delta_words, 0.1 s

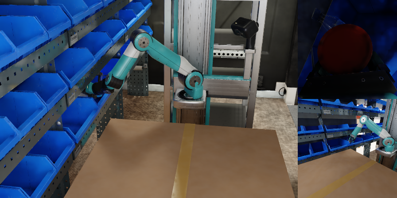R -365 767 1796, -79 40 47, 62 57 54, 82. Camera 1454, -1 41 91, 100 1 0

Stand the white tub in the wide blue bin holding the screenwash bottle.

R left 11 down 11 away 9 tipaway 5 ccw 3 tipright 6 close 9
